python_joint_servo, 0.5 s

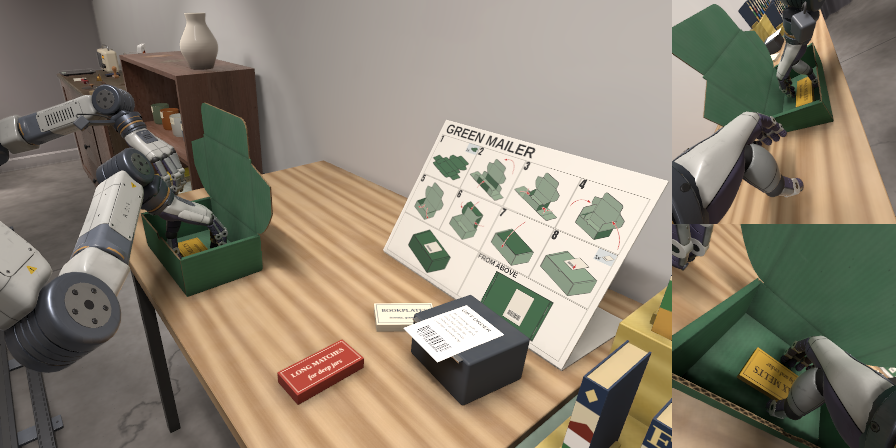R joints 29 22 -53 109 5 -88 58, 509 -68 822, 0 -1 -100, 100 -5 0, 62, tips 15 8 125, 21 86 126, 4 85 125, -13 86 122, -27 88 109. L joints 33 39 -33 103 73 -73 -33, 519 147 889, 2 -7 -100, -36 93 -7, 70, tips 15 -4 125, 21 -89 126, 4 -90 125, -13 -90 122, -27 -89 109. Torso joints 713. Base. Camera 209 -900 1293, 56 70 -44, 78 -63 0
right.servo_j([0.509, 0.389, -0.932, 1.910, 0.095, -1.544, 1.015])
right.gripper.move(0.062)
right.move_thumb(0.015, 0.008, 0.125)
right.move_index(0.021, 0.086, 0.126)
right.move_middle(0.004, 0.085, 0.125)
right.move_ring(-0.013, 0.086, 0.122)
right.move_little(-0.027, 0.088, 0.109)
left.servo_j([0.569, 0.677, -0.584, 1.790, 1.272, -1.268, -0.582])
left.gripper.move(0.070)
left.move_thumb(0.015, -0.004, 0.125)
left.move_index(0.021, -0.089, 0.126)
left.move_middle(0.004, -0.090, 0.125)
left.move_ring(-0.013, -0.090, 0.122)
left.move_little(-0.027, -0.089, 0.109)
torso.move(0.713)
base.move(0.000, 0.000, 0.000)

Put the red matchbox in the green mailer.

right.servo_j([0.607, 0.385, -0.861, 2.038, 0.202, -1.729, 0.958])
right.gripper.move(0.063)
right.move_thumb(0.015, 0.007, 0.125)
right.move_little(-0.027, 0.089, 0.109)
left.servo_j([0.570, 0.676, -0.585, 1.790, 1.271, -1.268, -0.581])
left.move_thumb(0.015, -0.004, 0.124)
left.move_little(-0.028, -0.092, 0.108)
